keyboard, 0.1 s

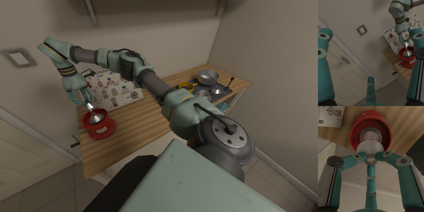R -375 372 406, 0 100 -4, 48 -3 -88, 20, tips 0 -19 146, 16 9 146, -16 10 146. L -441 101 28, -26 9 96, 96 -3 27, 142, tips 0 82 147, 71 -41 147, -71 -41 147. Base. Head -52 45. Camera 618, 0 71 70, 100 0 0

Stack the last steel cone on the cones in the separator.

R> f2 s1 x15
